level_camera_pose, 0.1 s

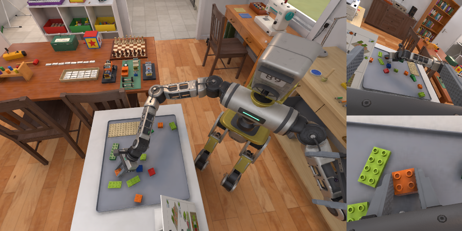R -267 842 285, -60 71 -36, -52 0 86, 30. L 389 439 137, -99 7 14, 11 -32 94, 110. Base. Camera 869, 1 79 61, 100 -2 0
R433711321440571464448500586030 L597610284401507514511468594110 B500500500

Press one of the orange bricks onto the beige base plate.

R433707325442571459443500582021
